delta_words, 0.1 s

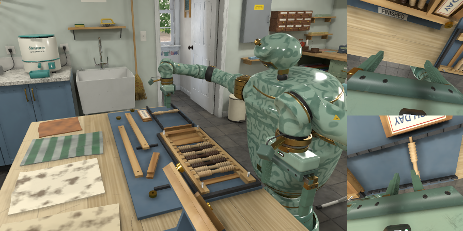R -41 457 1326, 0 100 0, -32 0 95, 30. L 245 380 477, 0 100 1, -33 -1 95, 110. Base. Camera 1420, 0 37 93, 100 1 0

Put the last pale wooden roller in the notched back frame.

R left 9 down 9 away 27 tipaway 0 L right 0 B500500500
